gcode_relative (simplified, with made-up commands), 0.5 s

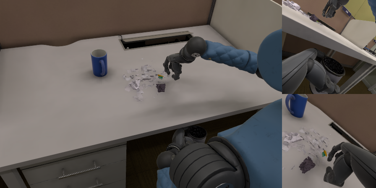R 646 -14 810, -5 3 -100, 100 -6 -5, 6, tips 17 31 108, 25 63 109, 6 44 75, -13 40 67. L 407 -20 667, -9 -92 -38, -100 10 0, 69, tips 17 -1 124, 27 -89 126, 6 -84 125, -16 -84 121. Camera -43 479 1449, 66 -34 -67, -41 -91 5

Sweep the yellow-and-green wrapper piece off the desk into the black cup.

T1 G91 G1 X54.0 Y0.8 Z-9.1 A-1.7 B-2.2 C-12.0 S6.1
T2 G91 G1 X0.1 Y0.3 Z-0.1 A0.0 B0.0 C0.0 S54.1
